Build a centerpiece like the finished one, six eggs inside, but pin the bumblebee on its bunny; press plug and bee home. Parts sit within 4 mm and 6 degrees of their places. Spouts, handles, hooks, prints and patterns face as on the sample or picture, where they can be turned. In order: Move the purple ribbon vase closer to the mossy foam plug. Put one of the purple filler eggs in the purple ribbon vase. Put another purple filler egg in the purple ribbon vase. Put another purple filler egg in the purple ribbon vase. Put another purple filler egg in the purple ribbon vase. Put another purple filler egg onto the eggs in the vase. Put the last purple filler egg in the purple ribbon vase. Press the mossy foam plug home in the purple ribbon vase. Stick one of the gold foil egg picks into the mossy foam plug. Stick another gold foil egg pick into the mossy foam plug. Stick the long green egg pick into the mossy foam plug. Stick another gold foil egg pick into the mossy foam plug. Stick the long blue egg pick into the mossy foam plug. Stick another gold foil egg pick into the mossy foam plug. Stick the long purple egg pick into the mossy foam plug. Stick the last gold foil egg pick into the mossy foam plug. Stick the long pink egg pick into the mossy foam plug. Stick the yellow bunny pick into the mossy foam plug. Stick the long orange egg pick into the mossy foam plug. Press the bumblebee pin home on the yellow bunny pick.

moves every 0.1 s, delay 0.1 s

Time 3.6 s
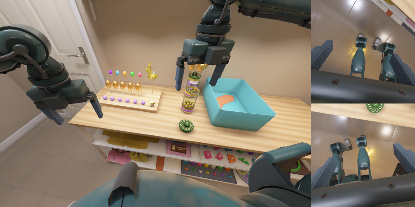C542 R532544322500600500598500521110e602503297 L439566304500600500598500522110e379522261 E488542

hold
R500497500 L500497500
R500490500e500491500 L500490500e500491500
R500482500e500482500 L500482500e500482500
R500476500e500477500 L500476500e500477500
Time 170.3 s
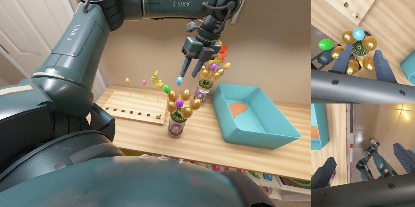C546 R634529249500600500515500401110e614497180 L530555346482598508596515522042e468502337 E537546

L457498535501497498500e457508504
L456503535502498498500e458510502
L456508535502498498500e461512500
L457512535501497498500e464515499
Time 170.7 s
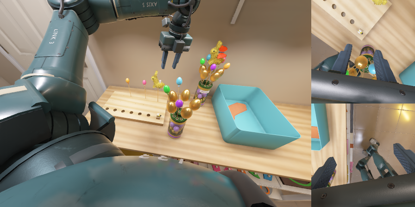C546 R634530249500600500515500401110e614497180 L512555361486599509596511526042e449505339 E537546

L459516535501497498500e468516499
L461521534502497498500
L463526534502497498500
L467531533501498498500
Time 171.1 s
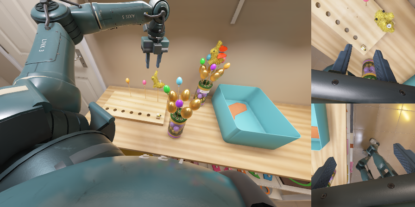C546 R634530249500600500515500401110e614497180 L494563376489599510595507531042e435512338 E537546

L471534533501498498500
L476539532502497498500
L482543531502497498500
L489543528502497498500e506511505
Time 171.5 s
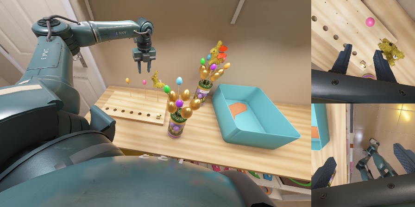C546 R634530249500600500515500401110e614497180 L482579390492599511594504535042e428521338 E537546

L496541525501498498500
L501534519501498498500
L502524512
L502512506501499499500
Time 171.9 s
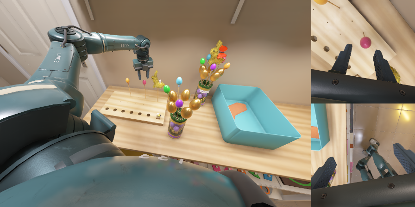C546 R634530249500600500515500401110e614497180 L481595400494599512593501538042e432526340 E537546

L501504502
hold
hold
L500505500
L500512501
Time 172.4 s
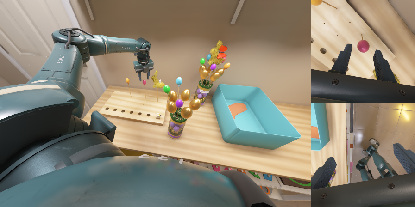C546 R634530249500600500515500401110e614497180 L481597401495599512592500538042e433527341 E537546

L500519503
L499524503
L499521503
L499515502501500500500
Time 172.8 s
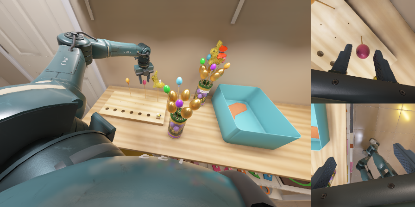C546 R634530249500600500515500401110e614497180 L481604402495599512592500539042e435530342 E537546

L500507501
hold
hold
L500500500500500500481
hold
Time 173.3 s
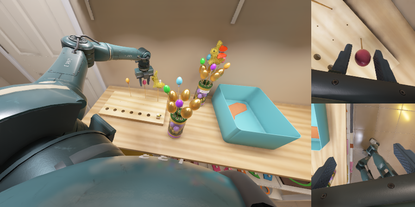C546 R634530249500600500515500401110e614497180 L481608402494599513592500538042e435532342 E537546

hold
hold
hold
hold
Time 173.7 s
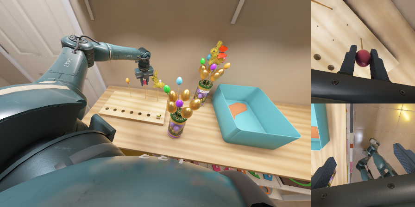C546 R634530249500600500515500401110e614497180 L481608402494599513592500538025e435532342 E537546

L500494500500500500497
L500487500
L500477500
L500471498
L501469492499498501500
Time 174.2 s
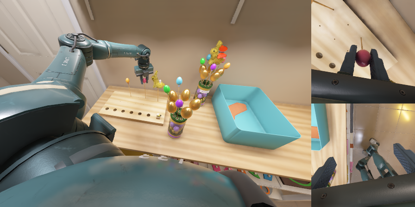C546 R634530249500600500515500401110e614497180 L481603402494599513592500538025e434530342 E537546

L504469483499496501500
L510468473499495502500e493484495
L516467465498495503500e497484496
L524469463498494503500e506484499
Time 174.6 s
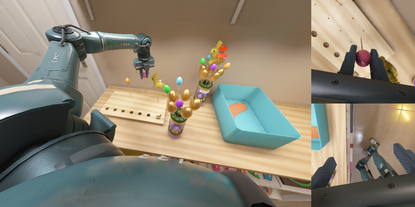C546 R634530249500600500515500401110e614497180 L483589395492599512590502543025e431524340 E537546

L531473464498494503500e513485501
L537476467498494503500e523484503
L541478470499494503500e530484504
L545481473499494503500e538484504
